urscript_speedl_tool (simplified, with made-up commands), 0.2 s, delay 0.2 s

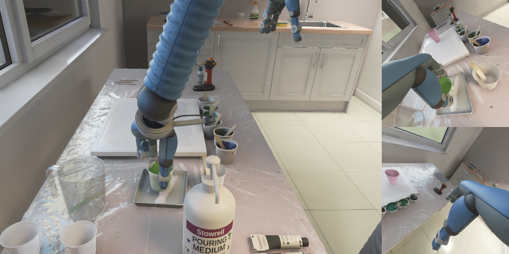R 361 204 1263, 0 100 0, -48 0 88, 154, tips 26 -17 196, 37 167 199, 7 168 200, -22 168 194. L -69 523 742, 0 100 0, 24 0 -97, 59, tips 26 -29 198, 42 -113 200, 11 -115 200, -19 -69 90. Camera 595, 1 45 89, 100 -3 0

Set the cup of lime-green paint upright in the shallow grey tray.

right: speedl(in_tool([0.000, 0.000, 0.000, 0.00, 0.00, 0.00]), a=5)
right: rq_move(0)
right: set_thumb([0.000, 0.000, 0.000])
right: set_index([0.000, 0.000, 0.000])
right: set_middle([0.000, 0.000, 0.000])
right: set_ring([0.000, 0.000, 0.000])
left: speedl(in_tool([0.001, 0.000, 0.026, 0.00, 0.00, 0.00]), a=5)
left: rq_move(182)
left: set_thumb([0.000, 0.000, 0.000])
left: set_index([0.000, 0.000, 0.000])
left: set_middle([0.000, 0.000, 0.000])
left: set_ring([0.000, 0.000, 0.000])
